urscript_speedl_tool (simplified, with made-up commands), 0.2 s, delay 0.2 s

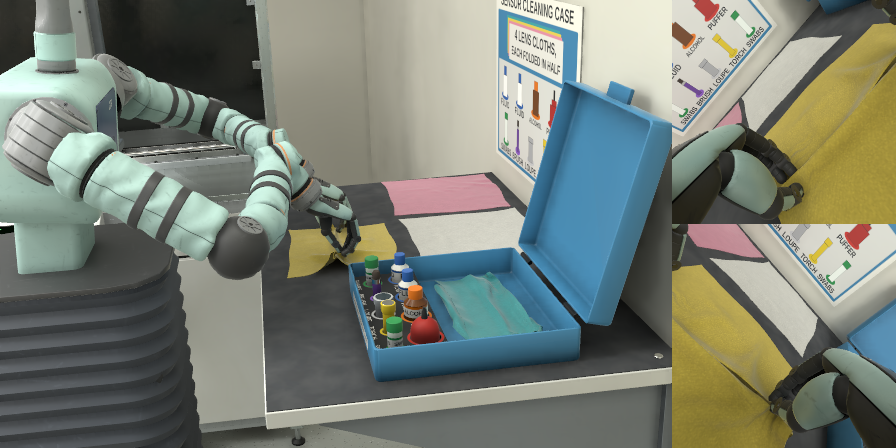R -28 558 1391, 2 100 0, 100 -2 8, 0, tips 13 40 102, 18 45 104, 5 46 104. L -44 580 1572, 4 100 0, -100 4 -8, 9, tips 13 -30 102, 17 -50 104, 3 -53 104. Base. Camera 591, -2 34 94, 100 7 0

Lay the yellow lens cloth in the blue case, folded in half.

right: speedl(in_tool([0.000, 0.000, 0.000, 0.00, 0.00, 0.00]), a=5)
right: rq_move(255)
right: set_thumb([0.000, 0.000, 0.000])
right: set_index([0.000, 0.000, 0.000])
right: set_middle([0.000, 0.000, 0.000])
left: speedl(in_tool([0.000, -0.001, -0.002, 0.05, -0.01, 0.00]), a=5)
left: rq_move(255)
left: set_thumb([0.005, -0.042, -0.027])
left: set_index([-0.002, 0.031, -0.017])
left: set_middle([0.000, 0.022, -0.009])
set_base([0.000, 0.000, 0.00])
